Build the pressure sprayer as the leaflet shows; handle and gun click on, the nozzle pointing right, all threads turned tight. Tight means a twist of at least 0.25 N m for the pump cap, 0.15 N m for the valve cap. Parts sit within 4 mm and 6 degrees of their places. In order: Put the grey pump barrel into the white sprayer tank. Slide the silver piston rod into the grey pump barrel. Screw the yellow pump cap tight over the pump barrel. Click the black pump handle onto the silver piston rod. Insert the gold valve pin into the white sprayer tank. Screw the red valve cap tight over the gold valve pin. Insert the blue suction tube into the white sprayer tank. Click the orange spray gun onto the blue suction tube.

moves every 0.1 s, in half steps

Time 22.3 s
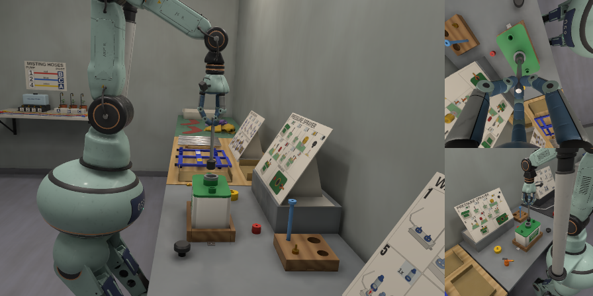C513 R493540521501600500436501577005t500489646i509505646m491506646e413443517

R501514502
R502504499501500502500
hold
hold
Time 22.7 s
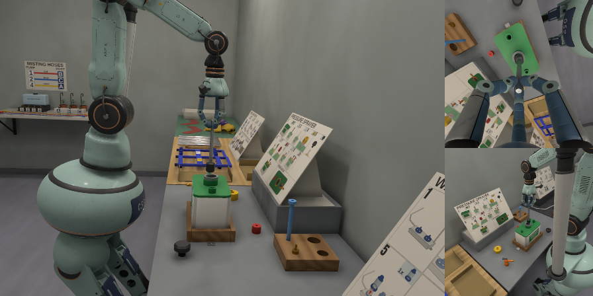C513 R493542521500600500436500577005t500489646i509505646m491506646e414443517

hold
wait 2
R503508500
R506518501502500499500
R506526501
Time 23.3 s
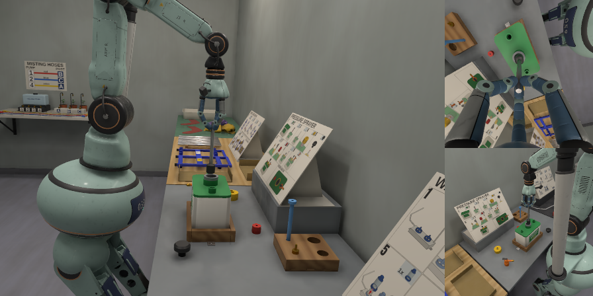C513 R493544521500600501436500577005t500489646i509505646m491506646e415443517

R503532500
R500542500
R500550500
R500564500
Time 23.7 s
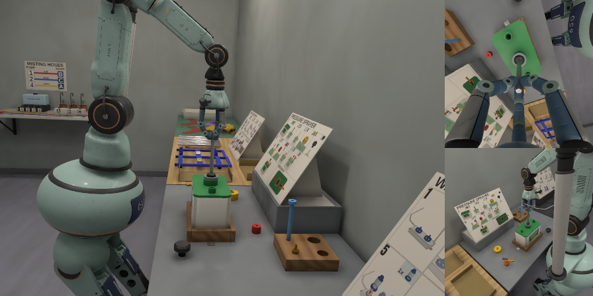C513 R494553521500600501436499577005t500489646i509505646m491506646e420443518

R501574502
R501580502
R500578500
R500566500
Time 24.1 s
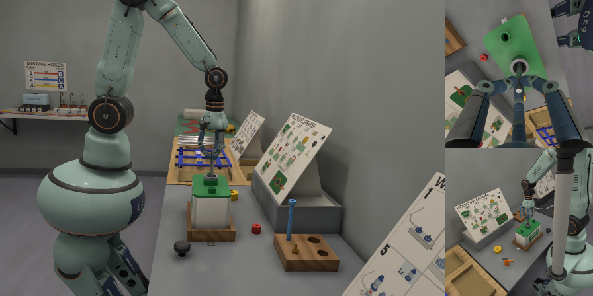C513 R494570521500600501436499577005t500489646i509505646m491506646e433445518

R500548500
R498534501
R498520501
R500510500
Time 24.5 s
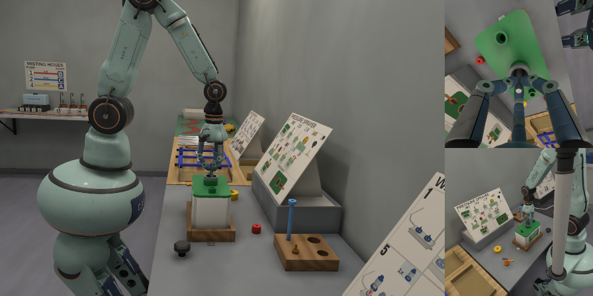C513 R494578521500600501436500577005t500489646i509505646m491506646e440447518

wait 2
Rt500514492i481490488m518488487
Rt500505498i493497497m507496497
Rt500499500i501500500m499500500
Rt500497500i503501500m498502500
Rt500495500i504502500m496502500
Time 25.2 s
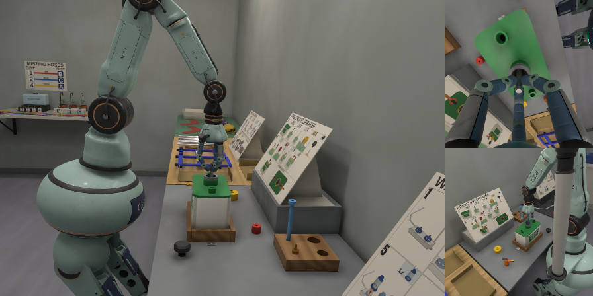C513 R494578521501600501436500577009t500487646i511506646m489507646e440447518

Rt500491500i507505500m493504500
Ri507504500m493504500
Ri505503500m495502500
hold
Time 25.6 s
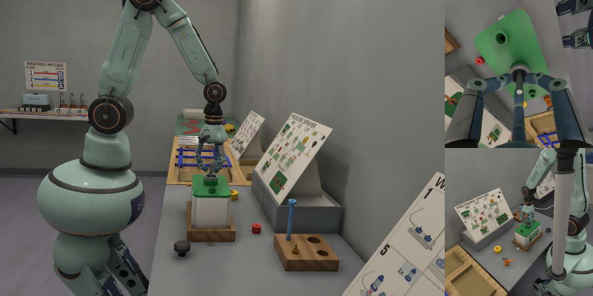C513 R494579521501600501436500577026t500479646i518510646m482510646e440447518

R500500500i500500501
Rt500500501
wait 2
R500490500t500494500i505503500m495504501
R500478500t500482500i516509500m484509501
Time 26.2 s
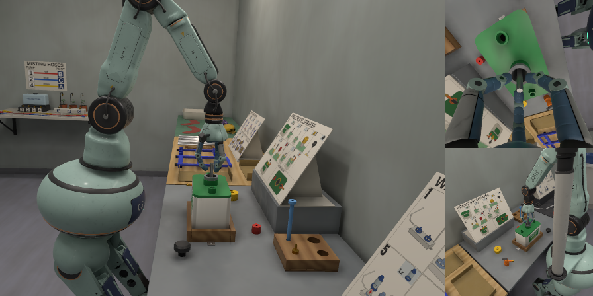C513 R494577521501600501436500577031t500476647i520511647m480512647e439447518

R498460501t500478500i519512500m481511501
R501450509500498500500m485509500
R513474538500494500500
R524512567500490500500
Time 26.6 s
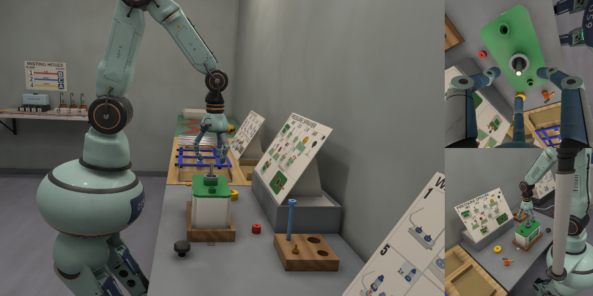C513 R494570525501600501435500576070t500456647i537522647m463521647e434445519

R531536584501488502500
R530546589501488502500
R529550588500488500500
R529552588502488499500
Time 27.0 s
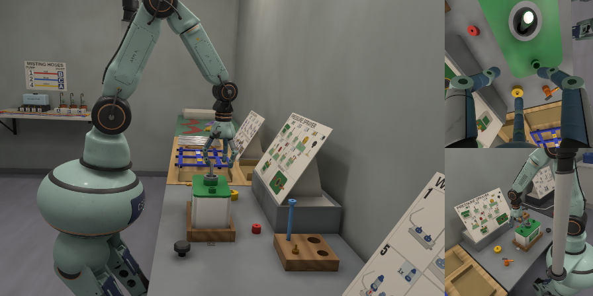C513 R502580545500600500427500569072t500456647i538522647m462522647e448450525

R529552588502488499500
R528552589502488499500
R529550588502488499500
R529552588502488499500
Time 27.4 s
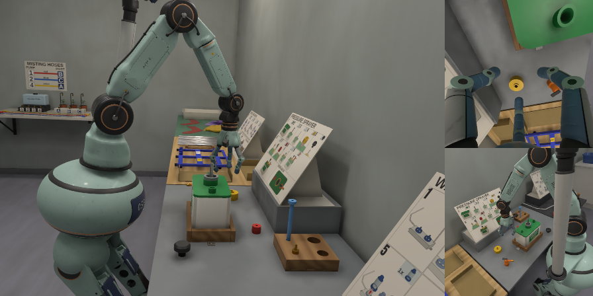C513 R507590562500600500422500563072t500456647i538522647m462522647e461458536

R528552586502488499500
R528552586502488499500
R525556576502490499500
R520562562500492500500
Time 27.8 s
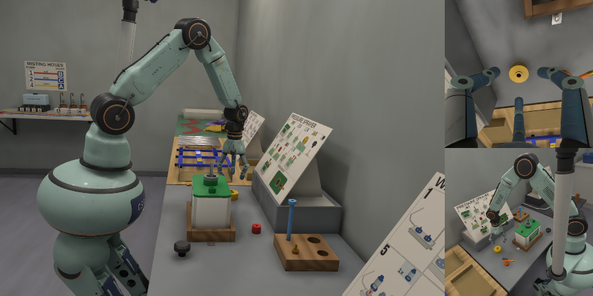C513 R514604582500600499417500555072t500456647i538522647m462522647e471470548

R515564541502494499500
R508560521502496499500
R503544508
R501528504
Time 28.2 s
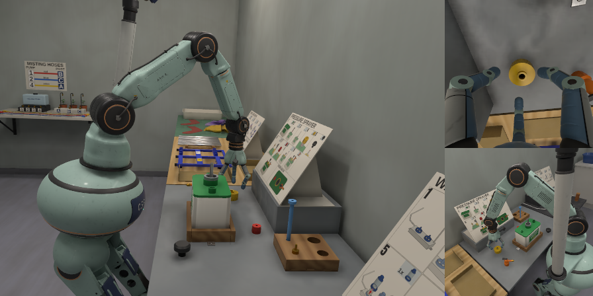C513 R515615586500600500415500553072t500456647i538522647m462522647e477479555

hold
R499504498
hold
hold
hold
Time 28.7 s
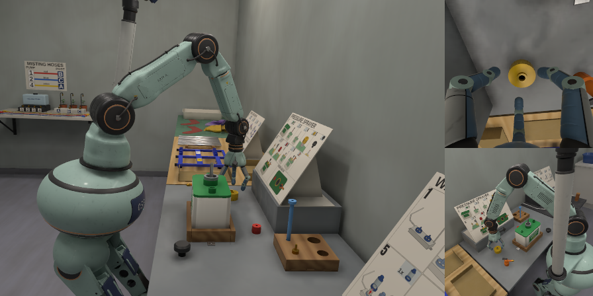C513 R515616586500600500415500553072t500456647i538522647m462522647e478480556

R496506501
R493516500
R493530500
R494540499
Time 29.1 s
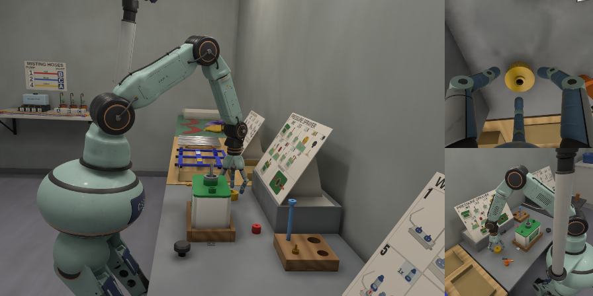C513 R514621586500600500415500553072t500456647i538522647m462522647e479482557

R497536500
R500522500503500500500
R500512500
R500504500500500500500
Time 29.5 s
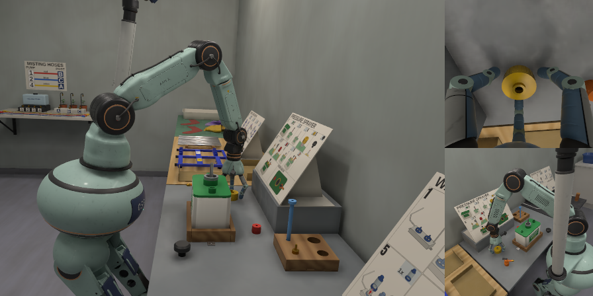C513 R514625586500600501415499553072t500456647i538522647m462522647e481486558

hold
hold
Rt500506500i496497500m505497500
hold
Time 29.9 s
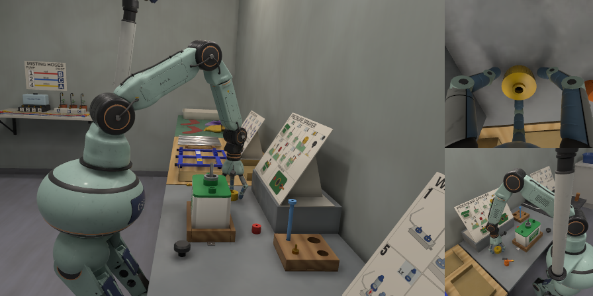C513 R514625586500600500415500553068t500458647i536521647m464521647e481486558

Ri495497500
Rt500506500i495497500m505497500
Rt500506500i495497500m505497500
Rt500506500i495497500m505497500
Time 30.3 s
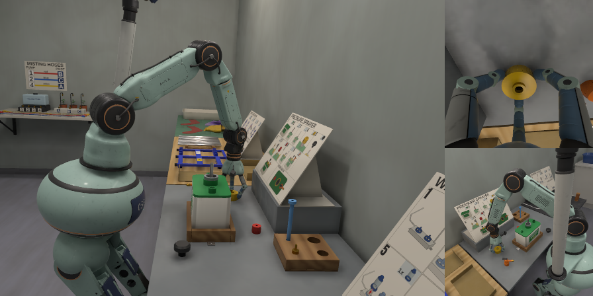C513 R514625586500600500415500553055t500465647i531518647m469518647e481486558

Ri495497500m502499500
Rt500512496i485491495m515491495
Rt500524490i471483485m529483485
Rt500533484i462478475m539477475
Rt500531485i462478476
Rm538478477
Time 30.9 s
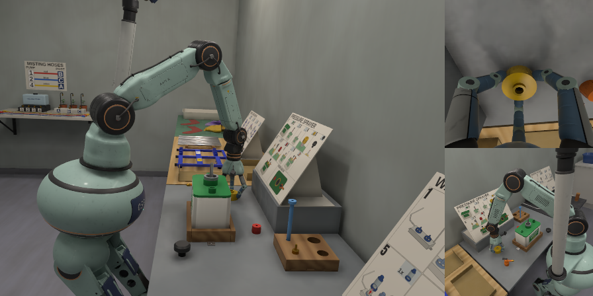C513 R514625586500600500415500553050t500468646i529517646m470517646e481486558

Ri463478477
hold
hold
R500490500
R500476500
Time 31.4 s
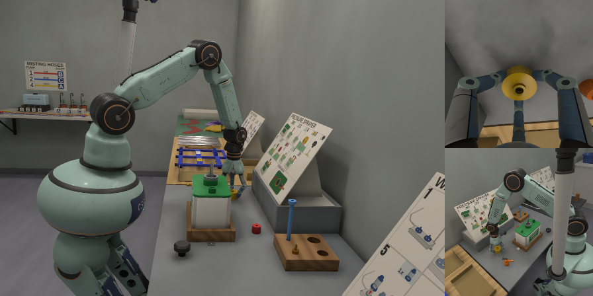C513 R514624586500600500415500553050t500468646i529517646m470517646e481486558

R499456498
R498436497
R497416490500498500500
R493402478500496500500
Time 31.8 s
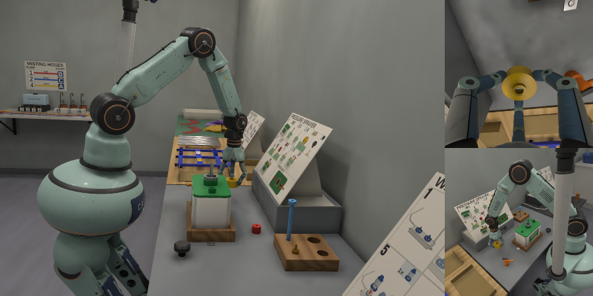C513 R513608585500600501415500552050t500468646i529517646m470517646e475476553

R487404462500494500500
R484410447498492501500m539479476
R479420431498490501500
R477432420498488501500
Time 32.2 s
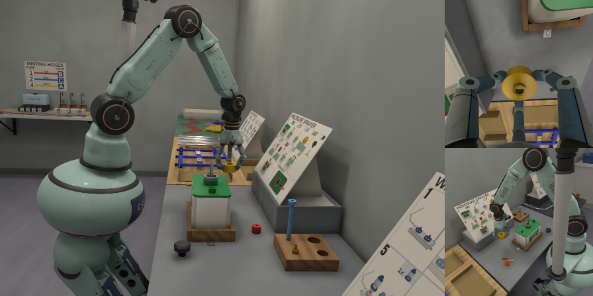C513 R509589572501600501412500547050t500468646i529517646m471517646e464462542

R474442413498486501500
R470448408500486503500
R472452407500486503500
R473452408498484501500
